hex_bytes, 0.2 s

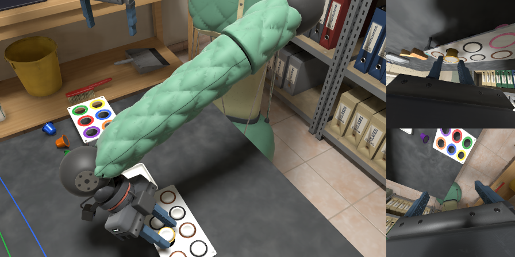R -208 421 798, 0 100 0, -94 0 34, 110. L -56 628 341, 63 76 -15, 24 -1 97, 36. Camera 707, 0 70 71, 100 0 0

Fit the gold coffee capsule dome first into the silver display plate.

80080080080080080000084D7F5851800800800B1E
